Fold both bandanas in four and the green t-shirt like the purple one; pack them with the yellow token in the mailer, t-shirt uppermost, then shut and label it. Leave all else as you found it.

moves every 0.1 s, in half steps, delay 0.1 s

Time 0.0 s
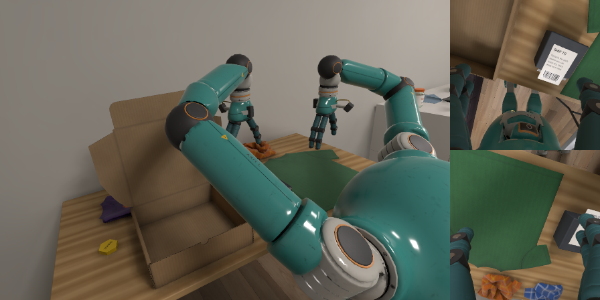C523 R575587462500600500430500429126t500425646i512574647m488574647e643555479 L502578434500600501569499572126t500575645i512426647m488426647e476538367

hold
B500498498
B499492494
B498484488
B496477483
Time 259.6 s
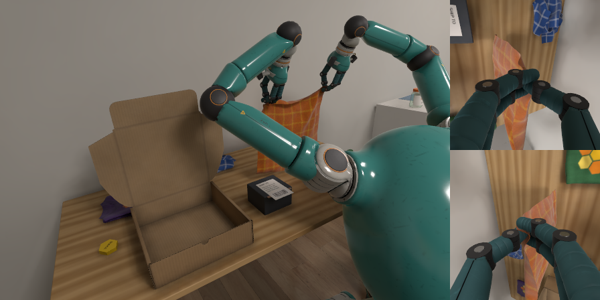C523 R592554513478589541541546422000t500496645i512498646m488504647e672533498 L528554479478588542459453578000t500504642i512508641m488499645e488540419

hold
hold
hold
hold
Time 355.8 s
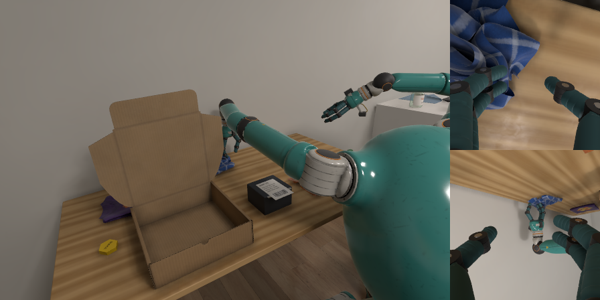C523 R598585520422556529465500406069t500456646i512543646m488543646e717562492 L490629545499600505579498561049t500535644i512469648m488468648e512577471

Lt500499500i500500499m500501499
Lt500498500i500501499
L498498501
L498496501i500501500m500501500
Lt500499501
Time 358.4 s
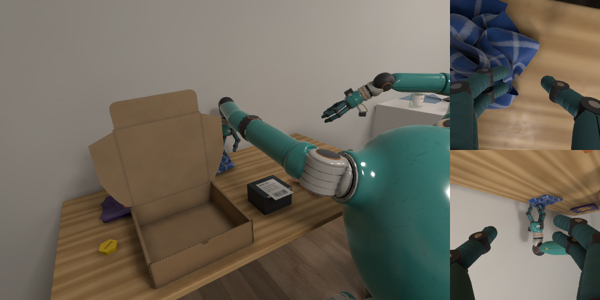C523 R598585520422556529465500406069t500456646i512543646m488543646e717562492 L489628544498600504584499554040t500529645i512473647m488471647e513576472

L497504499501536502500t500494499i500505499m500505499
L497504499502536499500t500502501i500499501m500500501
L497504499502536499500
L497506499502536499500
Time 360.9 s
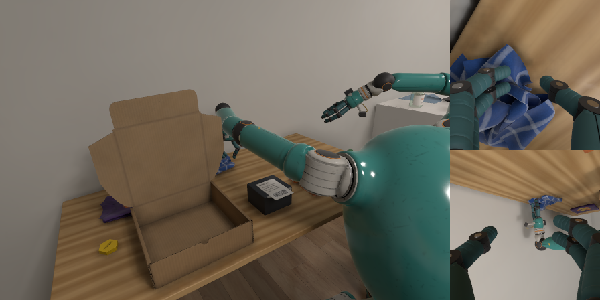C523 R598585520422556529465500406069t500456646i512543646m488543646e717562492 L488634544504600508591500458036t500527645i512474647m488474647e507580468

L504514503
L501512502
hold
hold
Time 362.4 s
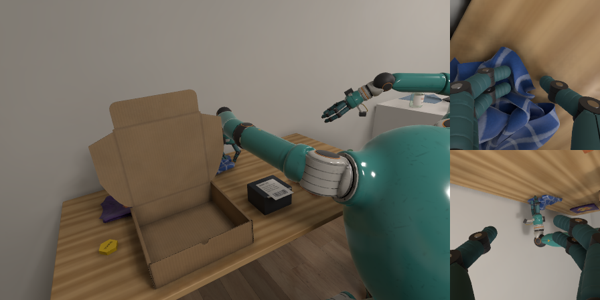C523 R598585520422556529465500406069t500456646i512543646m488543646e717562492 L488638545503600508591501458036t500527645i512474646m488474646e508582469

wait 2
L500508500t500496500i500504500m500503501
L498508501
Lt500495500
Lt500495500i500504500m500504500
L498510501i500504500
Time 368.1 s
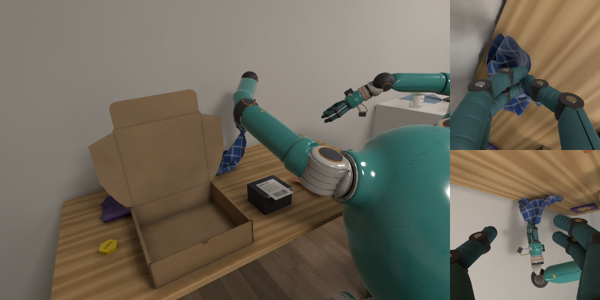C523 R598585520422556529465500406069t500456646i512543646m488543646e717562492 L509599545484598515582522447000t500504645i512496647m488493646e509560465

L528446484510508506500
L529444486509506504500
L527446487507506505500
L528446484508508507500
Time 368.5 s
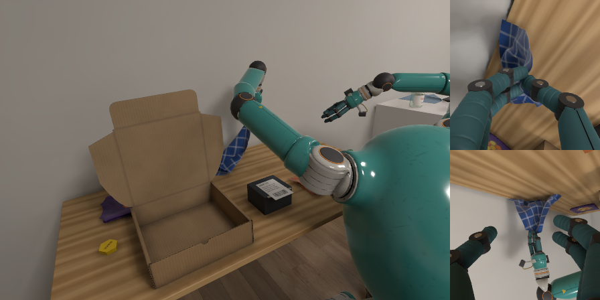C523 R598585520422556529465500406069t500456646i512543646m488543646e717562492 L515587542481595523578529445000t500504645i512496647m488493646e507554461

L527444483508508507500
L527444483508506507500
L527444483510506506500
L524444482510508506500
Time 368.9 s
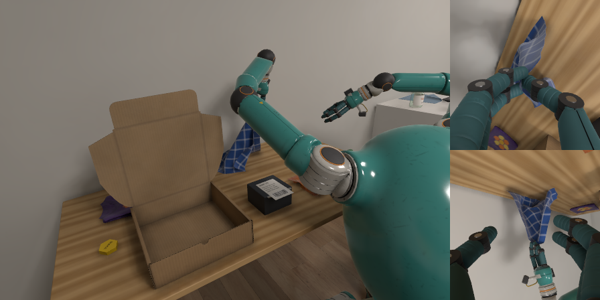C523 R598585520422556529465500406069t500456646i512543646m488543646e717562492 L521575539477593530573537443000t500504645i512496647m488493646e507548457

L523444480507508505500
L523444480507506505500
L523444480508506507500
L521444479508506507500
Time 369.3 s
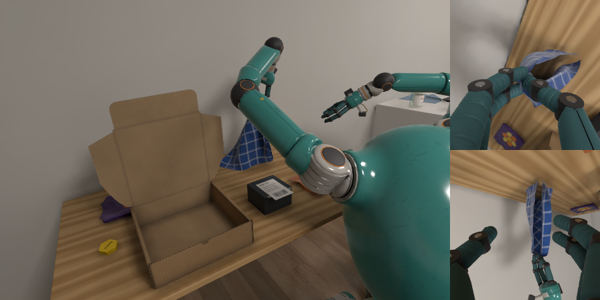C523 R598585520422556529465500406069t500456646i512543646m488543646e717562492 L526563535475589538569544442000t500504645i512496647m488493646e508543454

L519444480510508506500
L519444480511506508500
L518444479510506510500e509470479
L518444479510506510500
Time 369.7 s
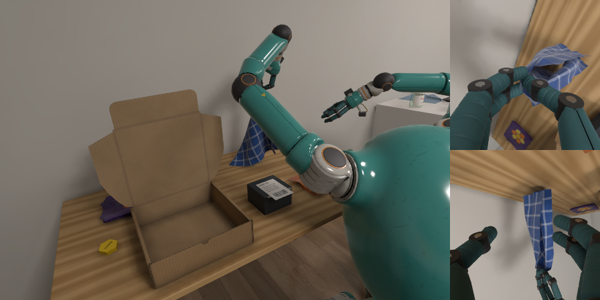C523 R598585520422556529465500406069t500456646i512543646m488543646e717562492 L530550530473585546563552442000t500504645i512496647m488493646e509538451

L517444477511506508500
L517444477511504508500
L517444477511504508500
L518444479512506509500
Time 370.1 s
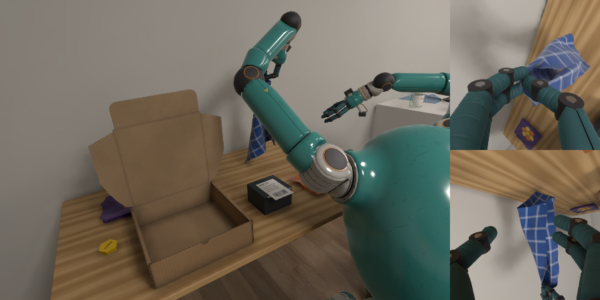C523 R598585520422556529465500406069t500456646i512543646m488543646e717562492 L534538526469579553557560444000t500504645i512496647m488493646e511532447

L515444478510506510500
L513448479509506509500i500523487
L514452481508504507500
L511458483508504507500
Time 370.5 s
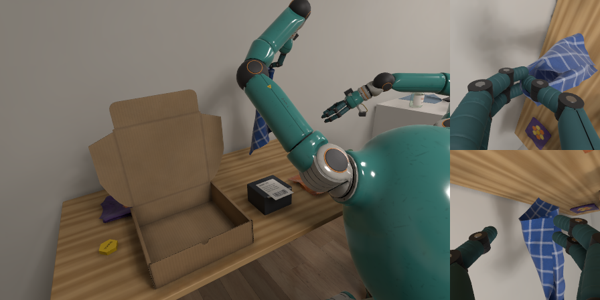C523 R598585520422556529465500406069t500456646i512543646m488543646e717562492 L537526521467572561551568447000t500504645i512496647m488493646e513527443

L508464486507504505500
L507472487506502503500
L506478490505502504500
L503484494
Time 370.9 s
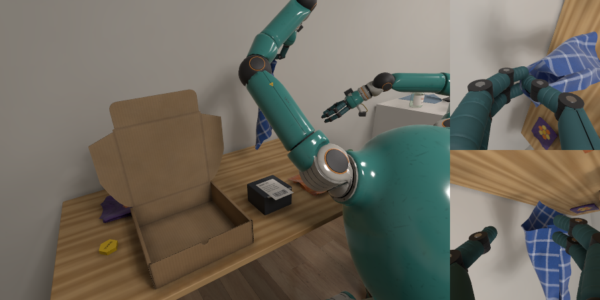C523 R598585520422556529465500406069t500456646i512543646m488543646e717562492 L539519518466568565547572449000t500504645i512496647m488493646e515525441

L503492496
L502498499
hold
hold
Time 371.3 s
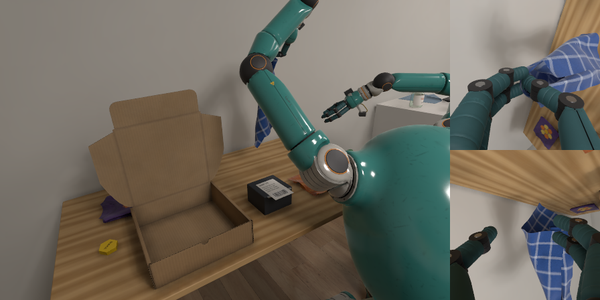C523 R598585520422556529465500406069t500456646i512543646m488543646e717562492 L540517517466567565546573449000t500504645i512496647m488493646e516524440

hold
hold
hold
hold
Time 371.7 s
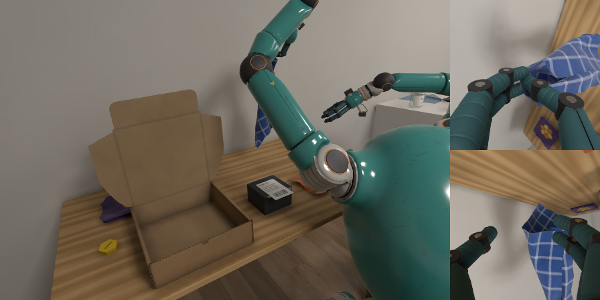C523 R598585520422556529465500406069t500456646i512543646m488543646e717562492 L540517517465567565546573449000t500504645i512496647m488493646e516524440

hold
hold
hold
hold
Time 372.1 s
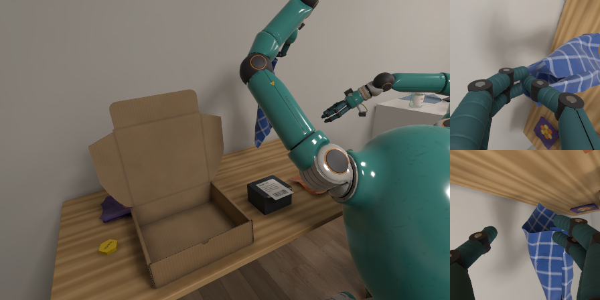C523 R598585520422556529465500406069t500456646i512543646m488543646e717562492 L539517517465567565546573449000t500504645i512496647m488493646e516524441

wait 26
R491500491501504502500t500507500i500492500m500492500
R480498481502508503500t500512500i500488500m500488500
R467496466503516505500t500512500i500488500m500488500
R453492453505522509500t500512500i500488500m500488500
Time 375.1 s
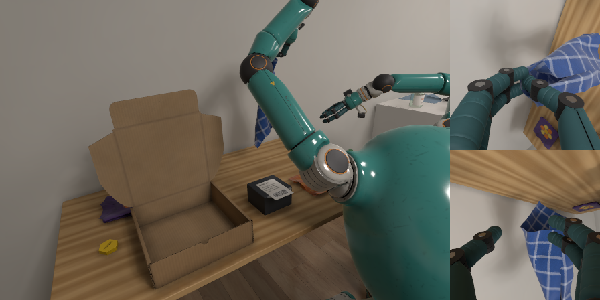C523 R596585518423554533461500408053t500464646i512534647m488535647e715562493 L540517517465567565546573449000t500504645i512496647m488493646e516524441

R441492448506526510500t500503500i500498500m500498500e419476547 L498498501502500499500
R437492448506528510500t500512497i500491498m500491498
R434492452507530512500t500505500i500495500m500495500
R432490456507530512500t500510497i500492498m500492498
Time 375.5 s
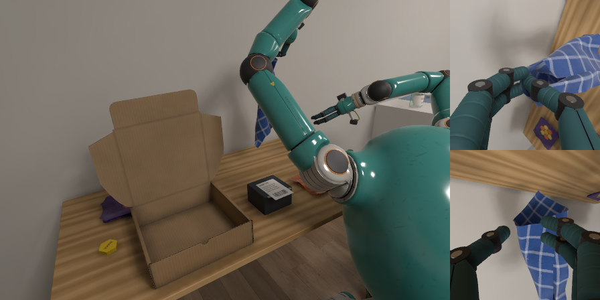C523 R583583507427547549445501417032t500475645i512525646m488525646e699557503 L539517518466567566547573450000t500504645i512496647m488493646e516524441

R429492459508530510500t500499501i500499501m500499501
R428492462508530510500t500506498i500496499m500496499
R428496462509530509500t500497501i500502501m500501501e334466485
R432498464509530509500t500497501e345470467
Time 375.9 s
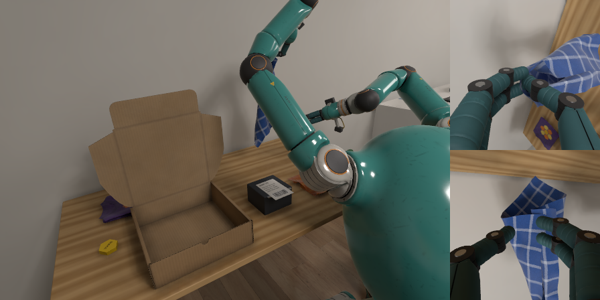C523 R568581499436539566428500431023t500480644i512521646m488521646e665551509 L539517518466567566547573450000t500504645i512496647m488493646e516524441

R433500471508528507500i500502501m500502501
R436502480507526505500
R449504491505520504500
R469502497504512503500
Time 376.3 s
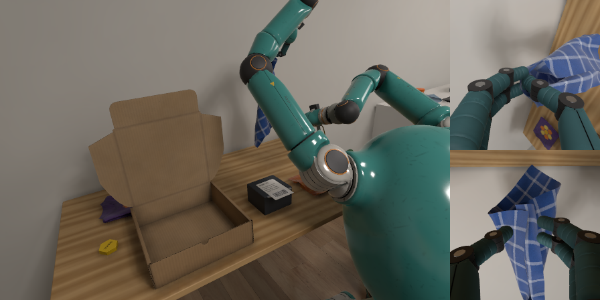C523 R554581494450532580415500447029t500476645i512523646m488522646e635547502 L539517518466567566547573450000t500504645i512496647m488493646e516524440

R487502501
R496500500 L502500499
hold
R500500500500500500500
hold
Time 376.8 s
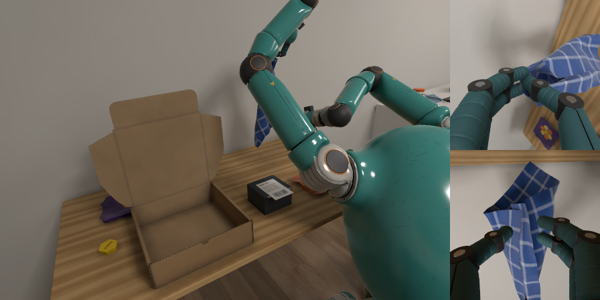C523 R551581494452530582413500450029t500476645i512523646m488523646e629547499 L539517517466567566547573450000t500504645i512496647m488493646e516524440

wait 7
R496502505500502500500
R491506509
R488510516498504501500
R486512519498506501500
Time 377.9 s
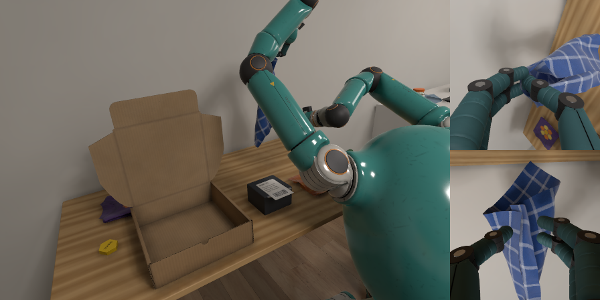C523 R550582495453531583413500451029t500476645i512523646m488523646e628548499 L539517517466567566547573450000t500504645i512496647m488493646e516524440

R485514522500506500500
R485512522500506500500
R488510523500508500500
R488510523500508500500
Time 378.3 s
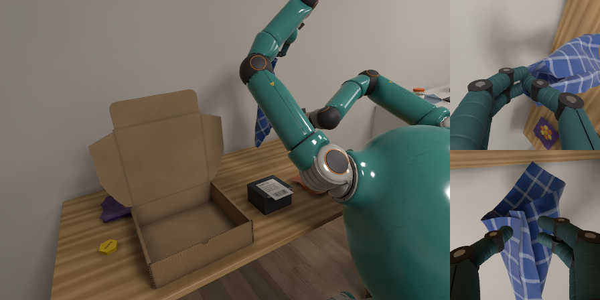C523 R547584500458531585410499455029t500476645i512523646m488523646e626550499 L539517517466567566547573450000t500504645i512496647m488493646e516524440

R488510520500506500500
R492506514500504500500
R497504506
hold
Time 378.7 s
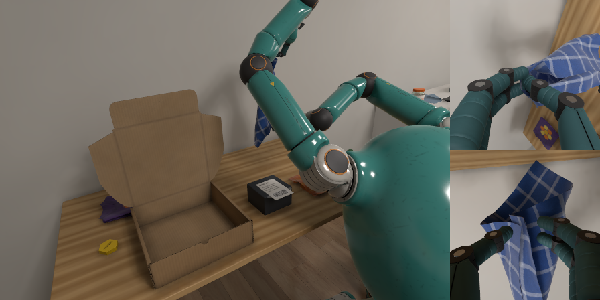C523 R545586504461531587409500459029t500476645i512523646m488523646e624552499 L539517517466567566547573450000t500504645i512496647m488493646e516524440

R500500500
hold
Rt500503500i500496500m500496500
Rt500504500i500495500m500495500
Rt500504500i500495500
Rt500504500i500495500m500495500
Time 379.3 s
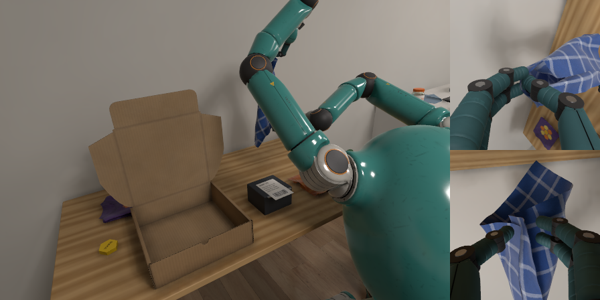C523 R545586504461531587409500459024t500478645i512520647m488520646e624552499 L539517517466567566547573450000t500504645i512496647m488493646e516524440

Rt500504500i500495500m500495500
Rt500504500i500495500m500495500
Rt500504500i500495500m500495500
Rt500504500i500495500m500495500
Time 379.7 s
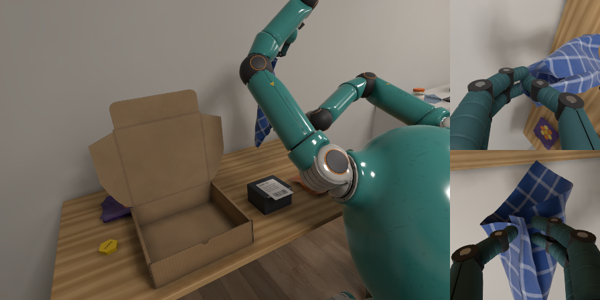C523 R545586504461531587409500459014t500483645i512515647m488514647e624552499 L539517517466567566547573450000t500504645i512496647m488493645e516524440

Rt500504500i500495500m500495500
Rt500504500i500495500m500495500
Rt500504500i500495500m500495500
Rt500504500i500495500m500495500
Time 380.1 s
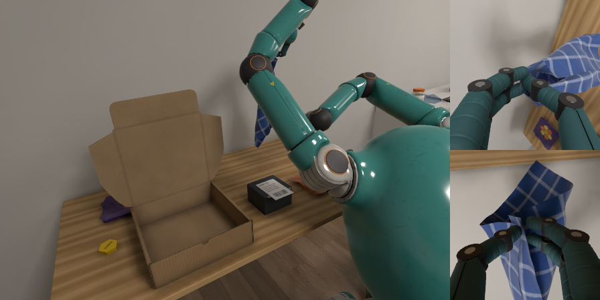C523 R545586504461531587409500459003t500488645i512509647m488509647e624552499 L539517517466567566547573450000t500504645i512496647m488493645e516524440

Rt500504500i500495500m500495500
Rt500504501i500495500m500495500
Rt500505500i500495499
Rt500506499i500495499m500496499
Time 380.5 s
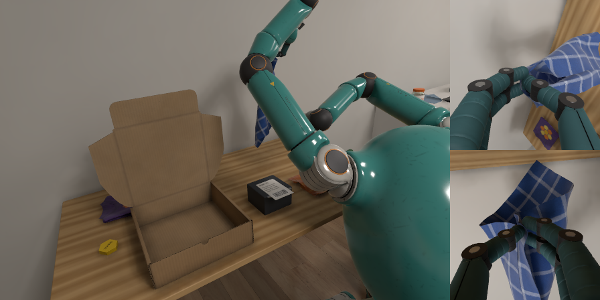C523 R545586504461531587409500459000t500491646i512505648m488504647e624552499 L539517517466567566547573450000t500504645i512496647m488493645e516524440

Rt500508497i500493497m500493497
Rt500518490i500484492m500484492
Rt500527483i500477487m500477487
Rt500529481i500475486m500476486
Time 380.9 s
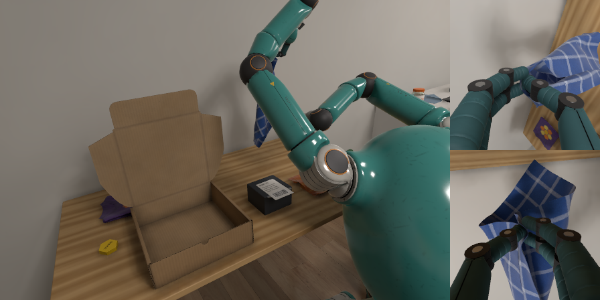C523 R545586504461531587409500459000t500493646i512504648m488503648e624552499 L539517517466567566547573450000t500504645i512496647m488493645e516524440

hold
Ri500478487
Rt500526483
hold
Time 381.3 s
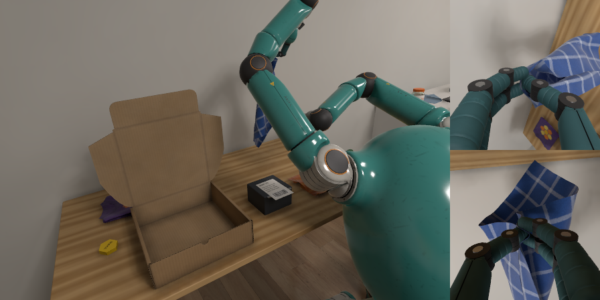C523 R545586504461531587409500459000t500496645i512500646m488502647e624552499 L539517517466567566547573450000t500504645i512496647m488493645e516524440

hold
hold
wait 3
R501500502e501494497
R504498503
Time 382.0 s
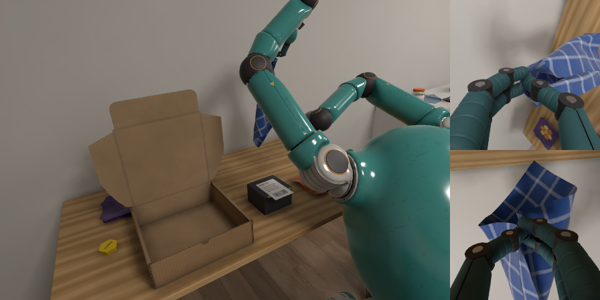C523 R545586504461531587409500459000t500496645i512500646m488502647e624552499 L539517517466567566547573450000t500504645i512496647m488493645e516524440

R509498504501498497500 L500500500501496497500
R515498506500498496500 L500500500503494496500
R518496508500498496500 L500500500503494494500
R521494509499496494500 L499500498504492491500
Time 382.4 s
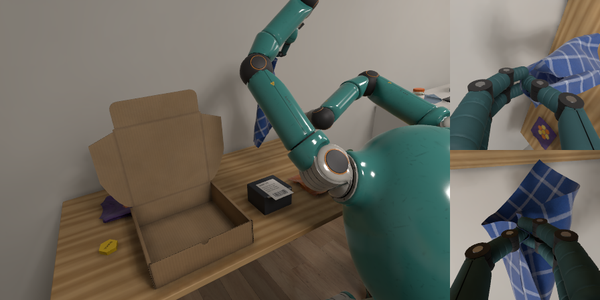C523 R547586505461532586409501458000t500496645i512500646m488502647e626551500 L539517517465567565549572452000t500504645i512496647m488493645e516524441

R526494513499496494500 L497500499506490490500
R531494515501496493500 L499500498506488490500
R534492516500494491500 L499500498505486488500
R537488516499494489500 L499500498506484485500
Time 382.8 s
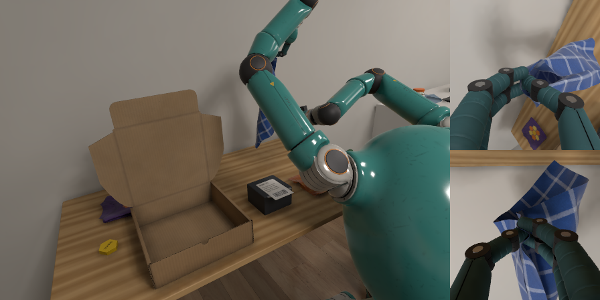C523 R553584508460534585411506455000t500496644i512499646m488502647e633550503 L539517517465567565559570459000t500504645i512496647m488493645e515524440

R540488519500494488500e554484511 L499502498506484483500
R541488521500492488500e560482510 L498502497508482482500
R543486524499492487500 L496502497508480482500
R542482522499492487500 L498502497509478479500
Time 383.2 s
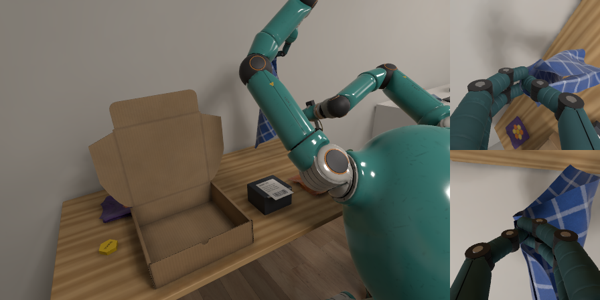C523 R562582512458537583414513450000t500496644i512499646m488502647e645547505 L539518516466568564572563471000t500504645i512496647m488494645e515524441

R539482522500492484500 L499502498509478479500
R537482521500492484500 L498500497509478479500
R536482519500492484500 L496502497509478479500
R534480520499490482500 L497502499509478479500
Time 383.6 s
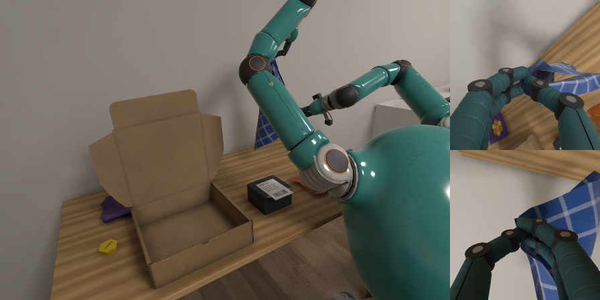C523 R570578517458542580419523445000t500496644i512498646m488503647e658545506 L538518516466570563584552487000t500504645i512496647m488494645e515524441

R531480519499490482500 L499502498509478479500e502498495
R531480519502492483500 L499502498508478482500
R530478520502492483500i500482489 L498502497508476482500
R527476519499490482500e542488488 L499504498508476482500
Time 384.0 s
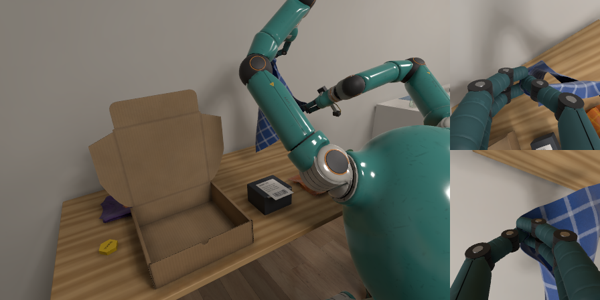C523 R577574520458547578427533440000t500496644i512498645m488503647e669544505 L538519516466571562592540505000t500504645i512496647m488494645e515524440

R527478519499490482500e539488488 L499506498508476482500
R526480518502492483500 L499506498508476482500
R523480517502492483500 L499508498508476482500
R521480518499490482500 L499508498506476483500
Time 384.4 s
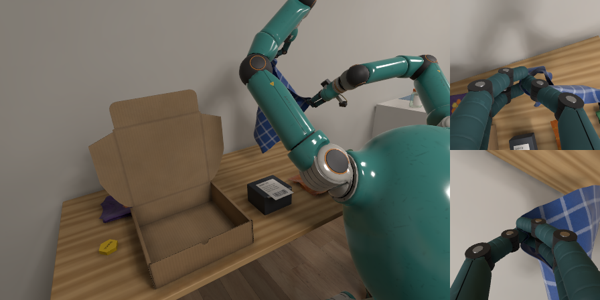C523 R583570525459552575436542436000t500496644i512498645m488503647e677542503 L538520515465572560594526524000t500504645i512496647m488494645e515524441

R520482516499490482500 L499508498506476483500
R520482516502492483500 L499508498508476482500
R518484515502492483500 L499508498509476483500
R515486515499490482500 L497508499508476482500
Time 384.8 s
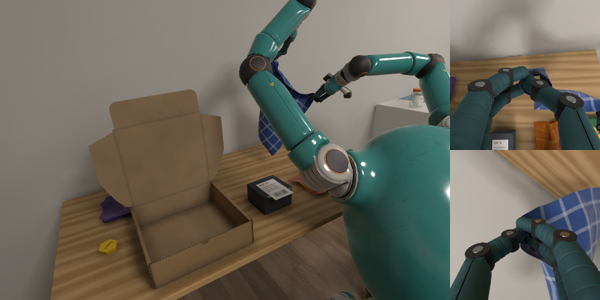C523 R588566528461557573446550432000t500496644i512498645m488503647e682541502 L537522515464573558590512541000t500504645i512495647m488494645e515524441

R514488513499488482500 L500508500508476482500
R514488513500488484500 L499510498508476482500
R514488513499488487500 L499510498508476482500
R511488512498488485500 L499510498508476482500
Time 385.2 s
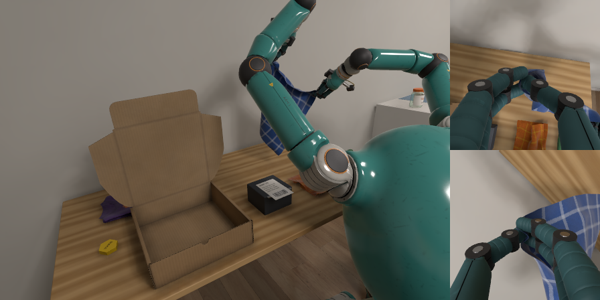C523 R591563531463562569459556428000t500496644i512498645m488503647e685541501 L537524514464575556582497557000t500504645i512495647m488494645e515525442

R511490512500488484500 L500512500506474483500
R511490512500488484500 L500512500507474484500
R511488512500488484500 L502512499508474486500
R510490513498488485500e498508505 L501514497508474486500
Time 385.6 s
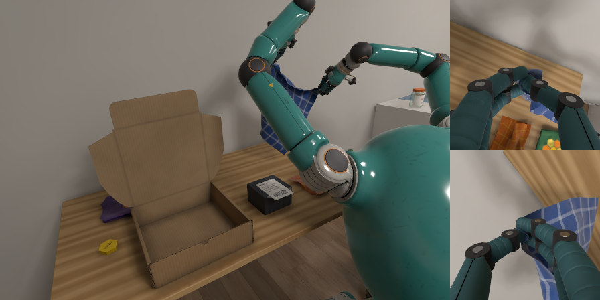C523 R593561533464567565472559424000t500496644i512498645m488503647e686541500 L537526514463576553568484571000t500504645i512495647m488494645e515526443

R509490511498488485500e496512509 L499516498507474487500
R509492511500488484500e496506505 L500516500507472487500
R507492512500488484500e497498499 L502518499507472487500
R507492512500488484500 L502518499508474486500
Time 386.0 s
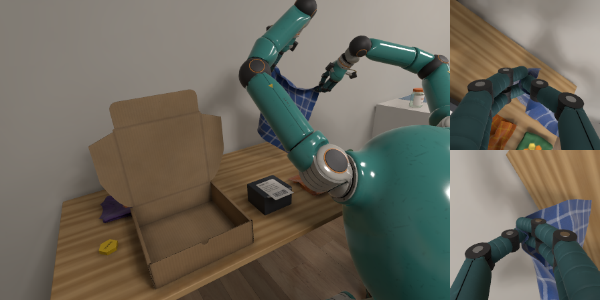C523 R595559536466571562486561422000t500496644i512498645m488503648e685542501 L537530514460577549551474582000t500504645i512495647m488494645e515527444

R506490510500488484500 L500520500507474484500
R505492509498488485500 L497522499506472485500
R506494510499488487500 L499522498507472487500e498500501
R506494510501486486500 L502522499508472486500e497500499
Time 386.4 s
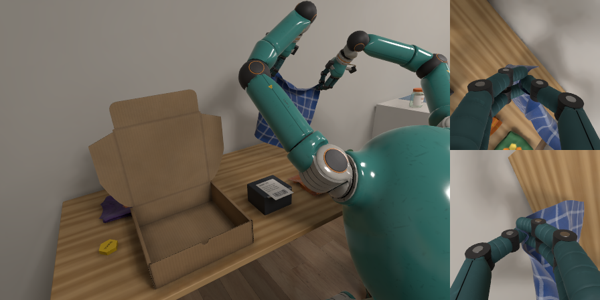C523 R597557538469575558500561421000t500496644i512498645m488503648e684541501 L537534514459579545530465589000t500504645i512495648m488494645e515528445

R506494510498486485500 L502522499508472486500e498502501
R503494510497486486500 L500526500507474487500
R501494511497486486500 L500526500507474487500
R501494511497486486500 L501526497508472489500
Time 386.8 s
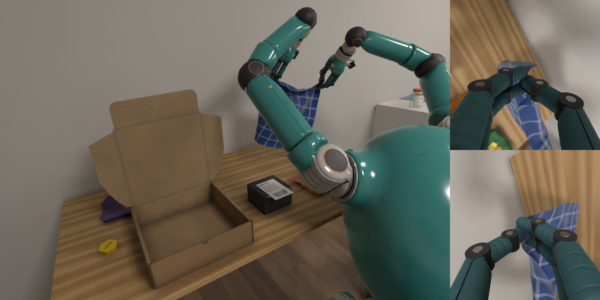C523 R598556540471579554515559421000t500496644i512498645m488503648e682541501 L537539513458581541508458590000t500504645i512495648m488494645e514528445

R503494510498488488500 L502528499506472490500
R502494508496488489500 L502528499506474490500
R502496508497488490500 L502528499507478492500e497502502
R502496508499488489500 L502526499507480492500
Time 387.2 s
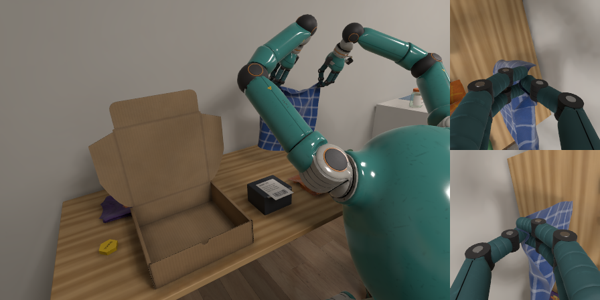C523 R598555542474583549527555421000t500496644i512498645m488503648e679540502 L538545513456582537487454588000t500504645i512495648m488494645e514530447

R501496506500490491500 L502524499505482493500
R498498505498492492500 L502522499503482494500
R500498504498494492500 L502520499503484496500
R500498504499494494500 L502516499503488496500
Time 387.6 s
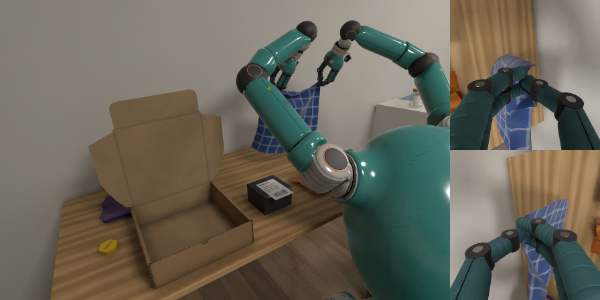C523 R598555544476585546536552423000t500496644i512498645m488503648e677540502 L538550513455583534473451583000t500504645i512495648m488494645e513531448

R500498504500494496500 L500512500503490496500
L500510500503492496500
R500500500499498498500
R500500500 L500504500502498499500
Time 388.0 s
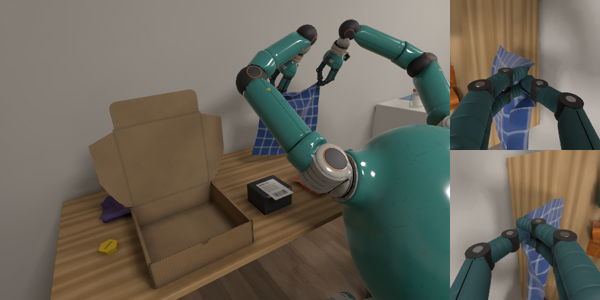C523 R598554544476586545540551423000t500496644i512498645m488503648e676539502 L538553513455583532466451580000t500504645i512495648m488494645e513532448

hold
hold
hold
hold
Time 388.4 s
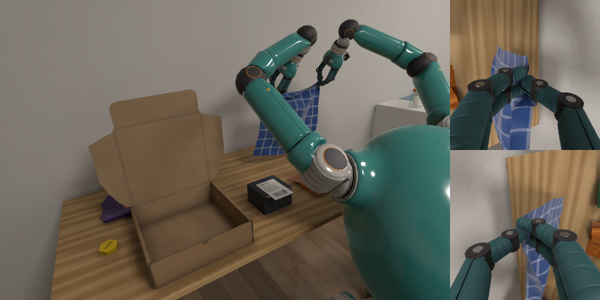C523 R598554544476586545540550423000t500496644i512498645m488503648e676539502 L538553513455583533466450580000t500504645i512495648m488494645e513532448

hold
hold
hold
hold
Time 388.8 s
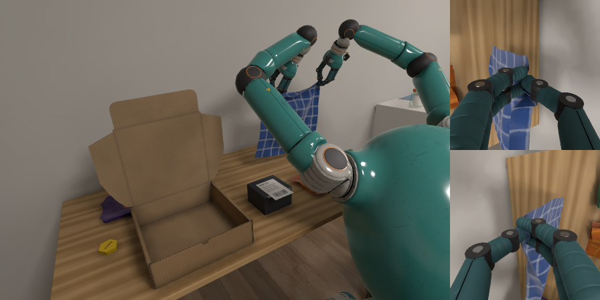C523 R598554544476586545540550423000t500496644i512498645m488503648e676539502 L538553513455583532466450580000t500504645i512495648m488494645e513532448

hold
hold
hold
hold
